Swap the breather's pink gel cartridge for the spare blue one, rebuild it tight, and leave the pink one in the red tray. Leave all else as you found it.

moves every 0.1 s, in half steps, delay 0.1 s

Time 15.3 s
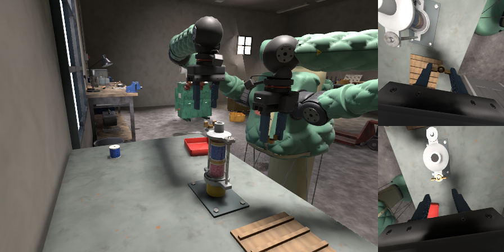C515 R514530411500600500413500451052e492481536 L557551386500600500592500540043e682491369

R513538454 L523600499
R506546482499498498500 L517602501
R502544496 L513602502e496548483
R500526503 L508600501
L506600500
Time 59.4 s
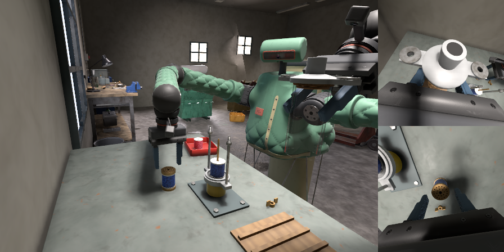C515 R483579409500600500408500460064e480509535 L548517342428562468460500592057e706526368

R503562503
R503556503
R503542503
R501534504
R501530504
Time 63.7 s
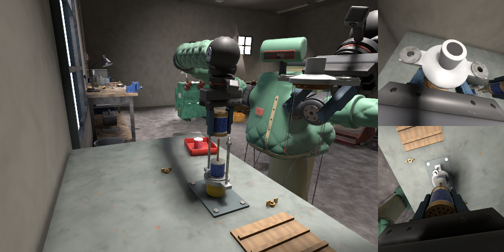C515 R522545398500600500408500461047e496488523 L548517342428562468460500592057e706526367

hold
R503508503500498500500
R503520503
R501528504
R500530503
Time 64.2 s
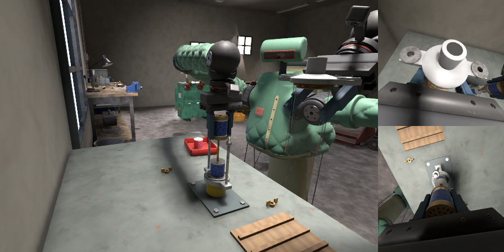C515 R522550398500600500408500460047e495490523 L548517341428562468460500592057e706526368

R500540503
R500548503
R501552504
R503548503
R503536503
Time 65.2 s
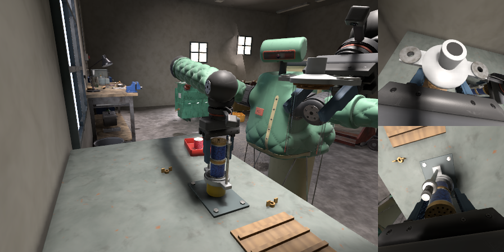C515 R522566398500600500408500460063e493498522 L548517342428562468460500592057e706526367

hold
R501470504
R501440504e516480491
R503406503
R501392504 L501492507
R491386511 L491494523
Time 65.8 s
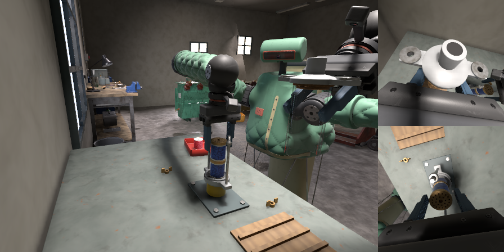C515 R522550398500600500408500460063e495490523 L548517342428562468460500592057e706526368

R474400522 L480496544
R449438545 L465494567
R426476564 L457492585e470440499
R411500574 L452494597e463432500
R410504576 L449496603e457424503
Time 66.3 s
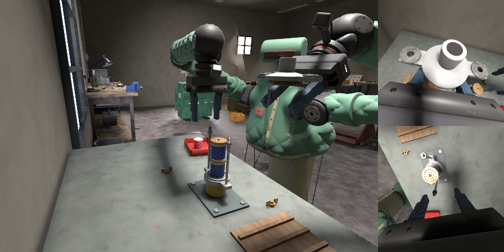C515 R508537409500600500408500460063e489486536 L539517358428562468459500591057e700513368

R414506575e462512560 L450494601e451416505
R415512573 L450494601e444414509
R424528568 L452494600e438414511
R430552563 L452494600e432416514
R444576554 L452494594e431420515
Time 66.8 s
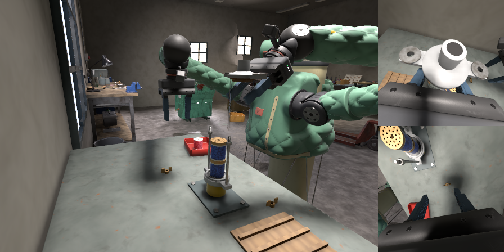C515 R485546428500600500408500460063e479489554 L524517386428562468459500591057e687491371

R459592544500500500495 L457500588e431432515
R474602531 L473514560
R484608522 L486530536
R492610512 L496538514
R498606507 L501536504
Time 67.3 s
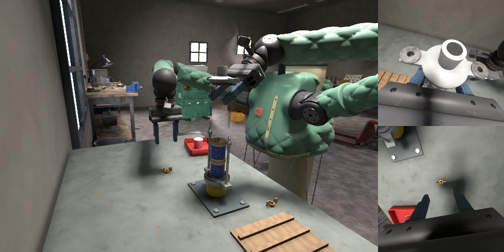C515 R479574434500600500409500460058e472503560 L518524397428562468460500591057e677482372

R500588503e491546484 L503520503
R500562503e496534483
R503530503 L502494506
hold
R500496503
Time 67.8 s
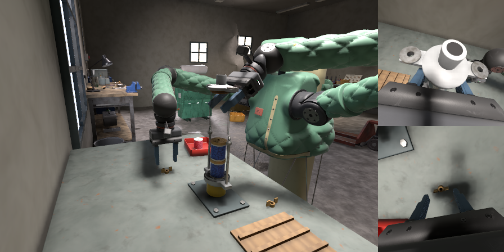C515 R479585434500600500408500460058e470509559 L518526397428562468460500592057e677482372

hold
hold
hold
R501514502 L501506504
R501532502500498500500 L503516503
R503544503500496500500 L503522503
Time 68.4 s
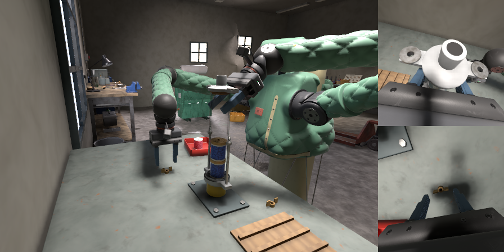C515 R479589434500600500409500459058e470511559 L519528397428562468460500592057e676483372

R503538503500496500479 L501522502
R503522503 L503524503
L503530503
L503544503
L501558504e476528484
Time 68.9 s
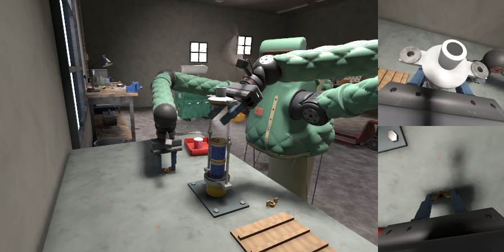C515 R479594434500600500409500458043e469514558 L519537397428562468460500592057e675486370

L501564504
R498498501500500500492 L501564502
L501552502
L501538504
R503496503 L501526504
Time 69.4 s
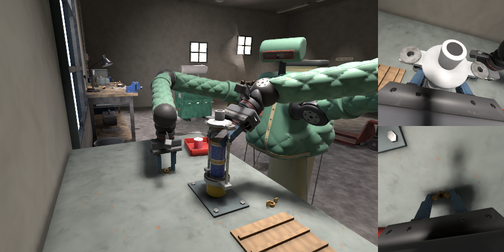C515 R479595434500600500409500458043e469514558 L519552397428562468460500592057e672492367

L503518503
L503514503
L503516503
L501516502
L501514502
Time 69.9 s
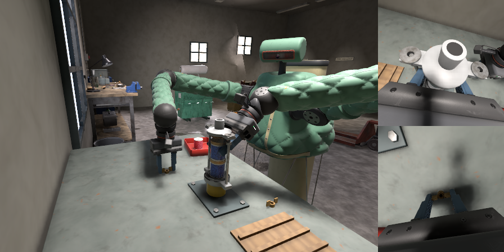C515 R479594434500600500409500458043e469514558 L519558397428562468460500592057e671494366

L501506504
hold
hold
hold
R500468503 L501498502500502500512
R501438502
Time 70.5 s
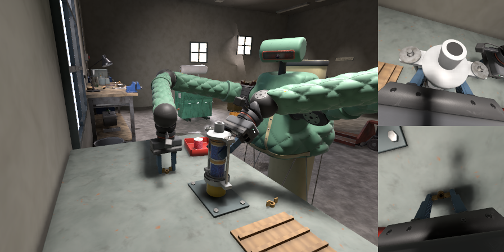C515 R479594434500600500409500458043e469513558 L519559397428562468460500592057e671494366

R501404502
R506392500
R509384495500498500500e518452487
R516382488500496500500e523450478 L504496505
R524386479500496500500e526454469 L523496512
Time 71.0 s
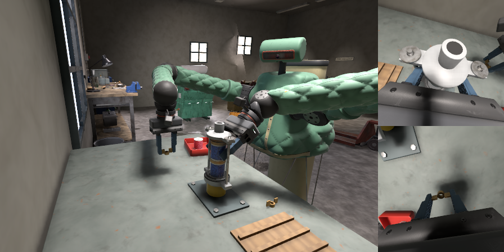C515 R480569433500600500410500457043e473500559 L519560397428562469461500592069e671495366

R532390472500494500500 L547494520
R538392470500494500500 L568492526
R540394470500494500500 L573494524499502498500
R549400465500494500500 L569502506495512491500e571562497
R561414460500494500500 L560508487493524482500e575574498
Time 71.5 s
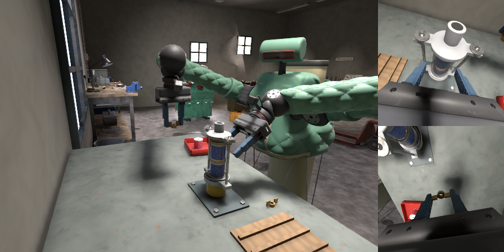C515 R489542425500600500412500452043e481488550 L533559401428562470462501592069e687506365

R577442454 L556512473493530480500
R590464451 L556512470492532478500
R597488453e540490431 L551512474491530481500
R589500460 L543510479494524484500
R563514475 L525504489496514490500
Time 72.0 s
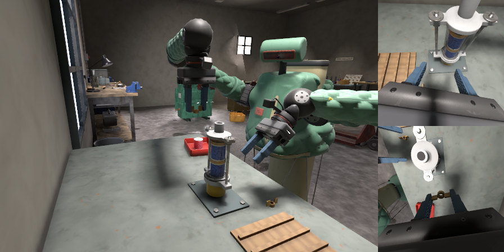C515 R510531413500600501413500451043e490482537 L547563394433572483488511599069e704529366

R533526490
R510520499
hold
hold
L504496502
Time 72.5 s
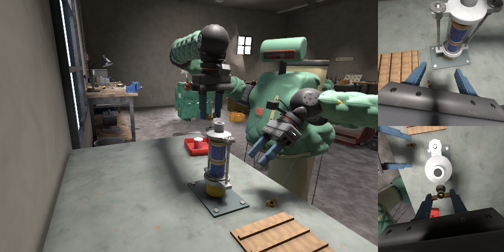C515 R517536410500600500413500451043e491484534 L548563393435574485492513599069e705530367

hold
hold
R497510505 L504506502496514493488
R497522505 L509514498494526484500
R498526504 L512518495491532481500
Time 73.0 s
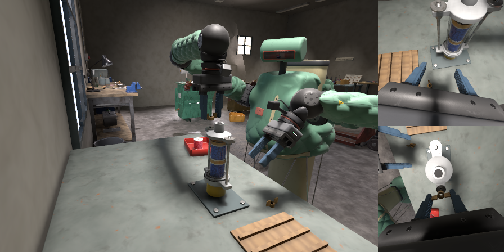C515 R516537410500600500413500451043e490485534 L549565393436576488499514599069e705531367

R501520502498506501500 L512518495491530481500
R501512502498538501500 L513520497490532479500
R500502503498574501500 L513518497492532478500
R500500503500592500500e522476489 L513518497493532480500
R500500503500596500500 L513520497493530480500
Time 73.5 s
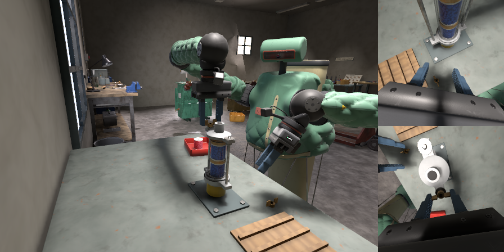C515 R516541410500600500402500483043e492482535 L552570392449586499529519594057e703525366

R500500503501598502500 L515520495492530478500
R498500501501592502510 L513518494490530479500
R498500501498560501509 L513518494491532481500e469460498
R501496504498524501500 L515518495493532480500e468462496
R509486519 L515516495492532478500e465458496
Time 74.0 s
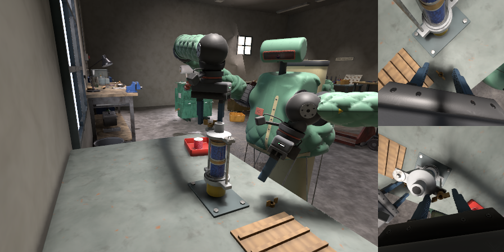C515 R516542410500600500413500550053e495475536 L555576390466594504557517580057e697516366

R512480529 L515516495490532479500
R499482530 L515516495490532479500
R486492517500498500500 L515516493491530481500
R477496488500486500500 L513518491492532478500
R467496462501474502500 L512518492492532478500
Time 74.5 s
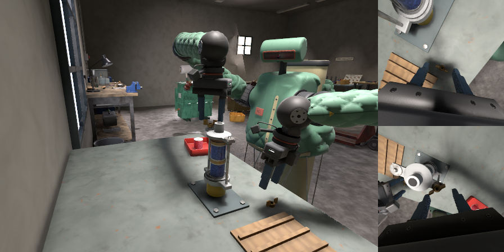C515 R517539414500600500412500548055e494475538 L559581387485599504580510559057e689506366

R456498461501466502500 L509516492491530481500
R452498475500466500500 L513514494493528482500
R471496491498478501500 L510506499495518488500
L507498502
hold
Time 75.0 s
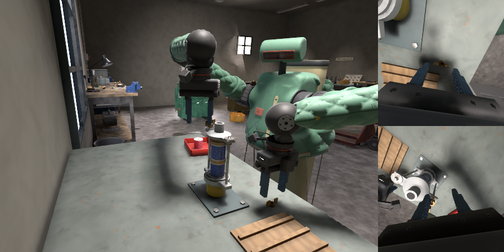C515 R507539407500600500403500526052e494480534 L561586386500600500592500540057e682499366

hold
R500498500
hold
R491498508500492500500 L500506503500498500500
R476496515500478500500 L500524503500496500500
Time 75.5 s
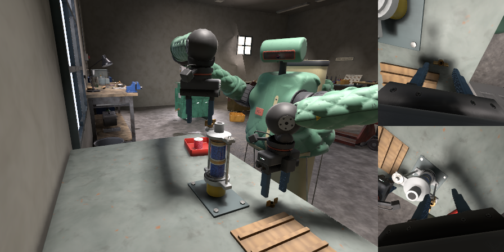C515 R508539406500600500403500526052e494480534 L561586385500600500592500540057e682500366

R473496526500468500500e485518507 L500538503500494500500
R482498534500464500500e482514516 L498540501500494500500
R503498537500464500500 L501528502498496501480
R525496532500464500500 L503512503
R540496516500464500500
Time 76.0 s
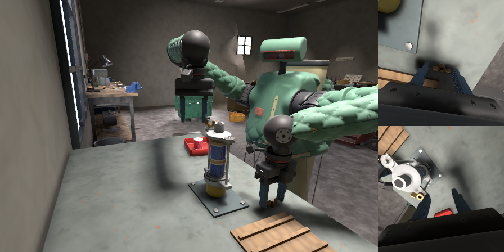C515 R505539414499600500400499494052e489482540 L561595385500600500590500544043e680501365

R550498496500462500500 L501496502
R547500478502464499500
R535498461502464499500 L501498502500498500492
R515498453500464500500
R499498450499464498500 L500496503500500500500
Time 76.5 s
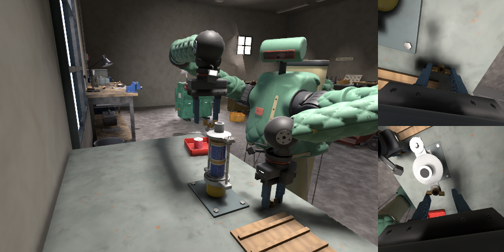C515 R514539408500600501406500465052e492485532 L561595385500600500590500544043e680501365

R479498463499472498500 L500484503e493502498
R457496481 L500462503e498498501
R451496505 L500436503e505494503
R457496530498500501500 L501412504
R478496545 L503412503
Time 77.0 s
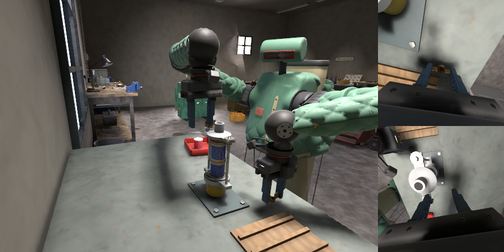C515 R506540402501600500413501450052e491489530 L561586385500600500590500544043e683500366

R502496554 L503426503
R528498542e493494517 L501454502
R544498523 L501478502
R550498499
R546498476
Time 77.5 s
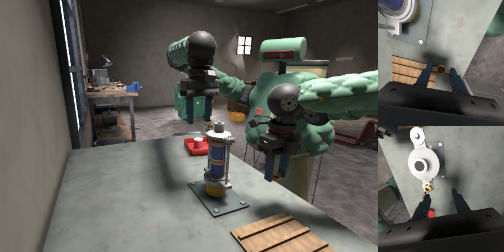C515 R510540411500600500413500450052e489486536 L561573385500600500590500544043e685497367

R525498462
R500498455
R474496464
R457496481
R453496507
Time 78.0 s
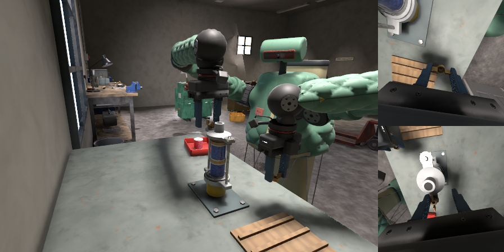C515 R511540401500600500413500450052e493488528 L561574385500600500590500544043e684497367

R457498530
R477498547
R500496552
R528496542
R545496524
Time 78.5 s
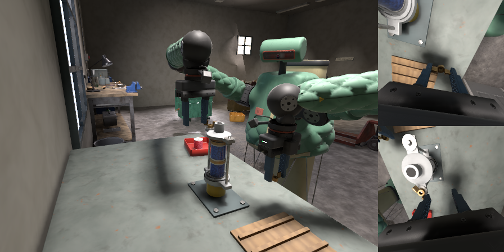C515 R506540410500600499413500450052e488487536 L561573385500600500590500544043e685497367

R551498501
R544498478e526502456
R524498461
R499498453
R476498463
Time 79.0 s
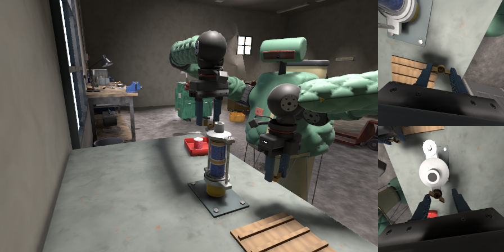C515 R515540405500600500413500450052e493487529 L561574385500600500590500544043e684497367

R457498481
R453496507
R458496531
R477496547
R500496552
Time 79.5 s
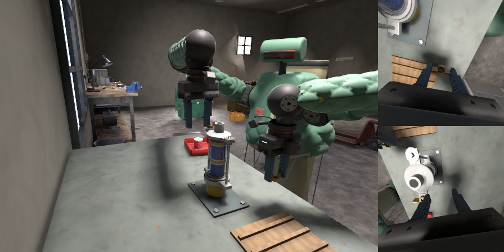C515 R505540405500600500413500450052e490488533 L561574385500600500590500544043e684497367

R528496542
R544496523
R544498505
R529498496
R518498493
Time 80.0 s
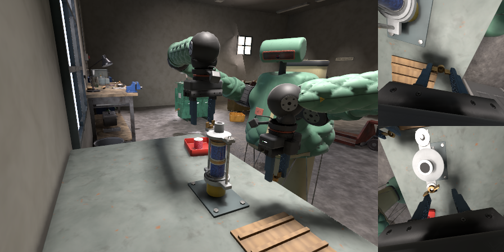C515 R512540411499600500413499450051e489487536 L561574385500600500590500544043e685497367

R515496490
R514496488
hold
hold
hold
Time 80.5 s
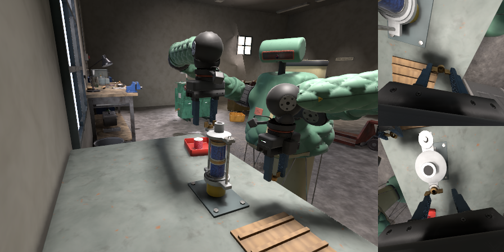C515 R512540410499600501414500449051e490487534 L561573386500600500590500544043e685498367

hold
hold
hold
L503496500
L504496499
hold
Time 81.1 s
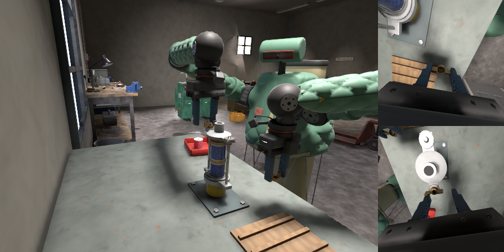C515 R512540410499600502414500449051e490486534 L561573385500600500590500544043e685498367

hold
hold
R505496503 L495472504
R501490513 L488444505
R499466514e498492510 L480412507
R499440517496504498538 L474396512500502500500
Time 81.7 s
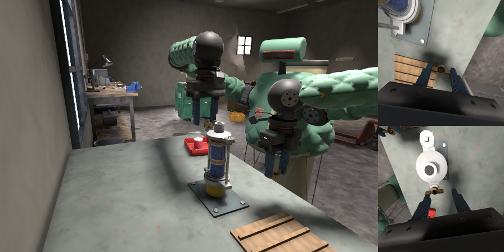C515 R512540411499600501414500449052e489485536 L560567385500600500590500544043e684493369

R498428541499502498500 L471386512
R498432571 L471388512
R500448598 L463392509
R505466612 L453400507500502500500
R503476616e471488591 L432426504
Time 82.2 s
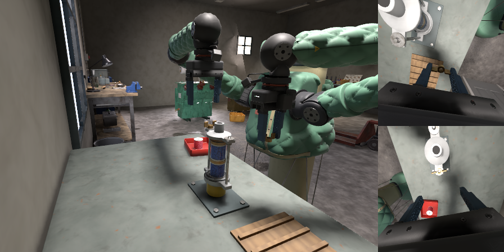C515 R512525427500600500413500450090e485478553 L551540387500600500590500543043e676476375

R503476616e475488593 L412452499e402450516
R503478616e478494593 L405480497e394464512
R503478614e481498591 L412500497
R505480594 L441516499
R506484571 L470524499
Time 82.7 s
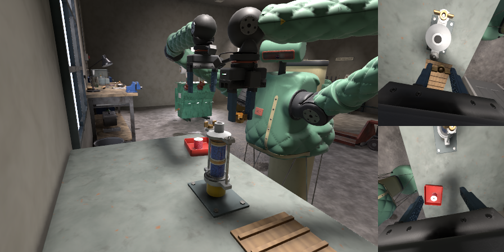C515 R512520456500600500413500450090e480474579 L529532386501600500590499543043e655467379

R506490540 L494518500
L501506502
hold
L500496503
hold
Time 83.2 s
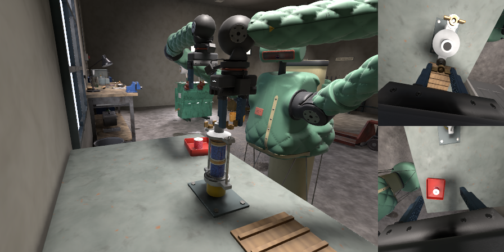C515 R513518462500600500413500450090e479474584 L527536386500600500591500543043e653468378

hold
L501494504
L501494504
hold
L501496504
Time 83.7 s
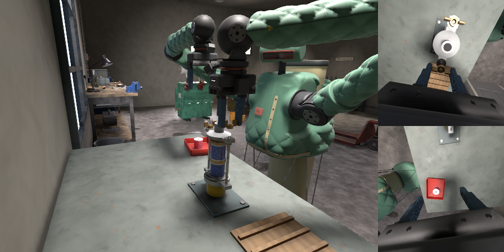C515 R513518462500600500413500450090e479474584 L527535386500600500591500543043e653467378

hold
hold
L501510504
L503522503
L503528503
L501522502500506500500
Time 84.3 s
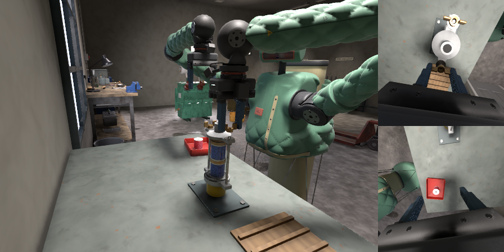C515 R513518462500600500413500450090e479474584 L527540386500600500591500542043e653469377

L501510502498538501500
L501500502498574501500
L501498502500594500500
L501498502500596500500
L501498502500596500500
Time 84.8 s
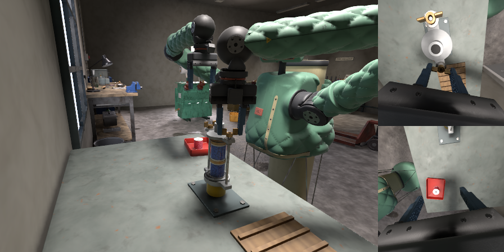C515 R513518462500600500413500450090e479474584 L527541386500600500599500483043e653475374

L501498502500592500510
L501498502498560501509
hold
L503498503500504500500
L500494503
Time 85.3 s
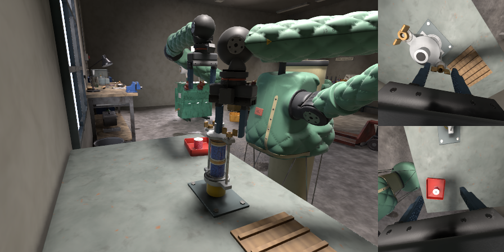C515 R513518462500600500413500450090e479474584 L527542386500600500582500443052e653478372

L492486494
L487480482
L499484480
L516492488500496500500
L527496513500484500500
